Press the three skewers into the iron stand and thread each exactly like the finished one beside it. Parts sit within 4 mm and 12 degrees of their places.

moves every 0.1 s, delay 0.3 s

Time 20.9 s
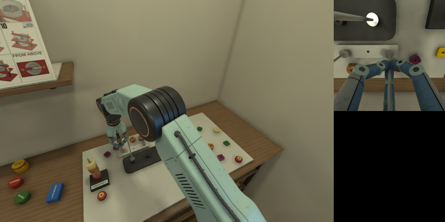C537 R441647373500600500400500508001t500492646i507504646m492504646e495549314

R533471509i491494495m509495495
R543478507
R549487501
R549497491m509496495
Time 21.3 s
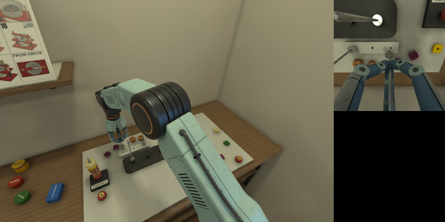C537 R446636374500600500400500508000t500492646i507505647m492504647e501542312

R545506484
R535514482
R523517484
R511512491
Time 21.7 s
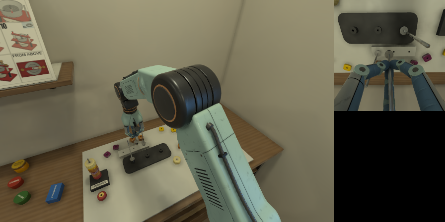C537 R466632373500600500400500508000t500492646i507504647m492504647e513531307

hold
hold
hold
R499505499
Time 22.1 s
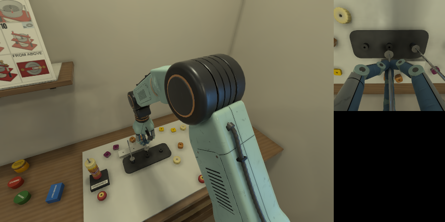C537 R475637367500600500400500507000t500492646i507504647m492504647e516528305

R499509497
R499508498500499500500
R500506500
R500506500
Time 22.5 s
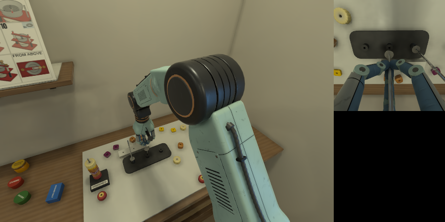C537 R475639367500600500400500508000t500492646i507504647m492504647e515529305

R500505500
hold
R500503500
hold
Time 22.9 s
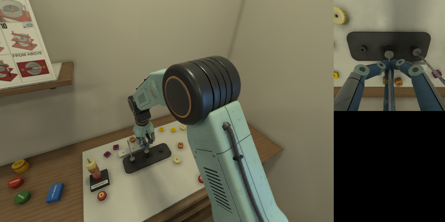C537 R475641367500600500400500507000t500492646i507504647m493504646e514530306

hold
R500499500
R500495500
R500491501
R500488501
R500492501
